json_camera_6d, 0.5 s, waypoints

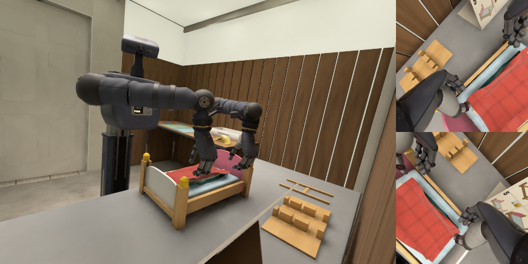R -6 114 619, -49 70 51, 64 69 -33, 28, tips 15 25 124, 21 68 125, 4 68 126, -13 69 122, -28 70 109. L 148 125 746, -48 70 53, -33 -70 63, 28, tips 15 -25 124, 21 -68 125, 4 -68 126, -13 -68 122, -28 -70 109. Base. Camera 390, 13 -98 -16
{"right": {"position": [-0.006, 0.114, 0.619], "rotation": [0.591, -0.164, 0.790, 0.638, 0.694, -0.333], "gripper": 0.028, "thumb": [0.015, 0.025, 0.124], "index": [0.021, 0.068, 0.125], "middle": [0.004, 0.068, 0.126], "ring": [-0.013, 0.069, 0.122], "little": [-0.028, 0.070, 0.109]}, "left": {"position": [0.148, 0.125, 0.746], "rotation": [-0.810, -0.129, -0.572, -0.331, -0.705, 0.627], "gripper": 0.028, "thumb": [0.015, -0.025, 0.124], "index": [0.021, -0.068, 0.125], "middle": [0.004, -0.068, 0.126], "ring": [-0.013, -0.068, 0.122], "little": [-0.028, -0.070, 0.109]}, "base": [0.000, 0.000, 0.000]}

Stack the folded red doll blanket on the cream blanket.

{"right": {"position": [-0.044, 0.113, 0.668], "rotation": [0.546, -0.121, 0.829, 0.789, 0.409, -0.459], "gripper": 0.028, "thumb": [0.015, 0.025, 0.124], "index": [0.021, 0.069, 0.125], "middle": [0.004, 0.068, 0.126], "ring": [-0.013, 0.069, 0.122], "little": [-0.028, 0.070, 0.109]}, "left": {"position": [0.103, 0.112, 0.791], "rotation": [-0.869, -0.090, -0.487, -0.411, -0.418, 0.810], "gripper": 0.028, "thumb": [0.015, -0.025, 0.124], "index": [0.021, -0.068, 0.125], "middle": [0.004, -0.069, 0.126], "ring": [-0.013, -0.069, 0.122], "little": [-0.028, -0.070, 0.109]}, "base": [0.000, 0.000, 0.000]}
